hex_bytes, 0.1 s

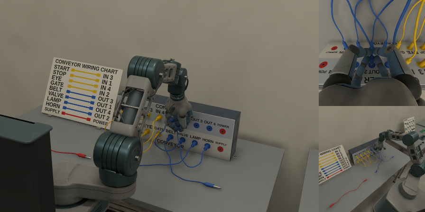R 116 687 1435, 13 96 27, -36 -21 91, 14, tips 0 -13 156, 15 0 157, 0 20 158, -21 0 159. Base. Camera 1625, 2 38 92, 100 -5 0

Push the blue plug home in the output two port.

7F580B809800800800FFF8008337E67AB8007D08007B87D58548007C9800800800
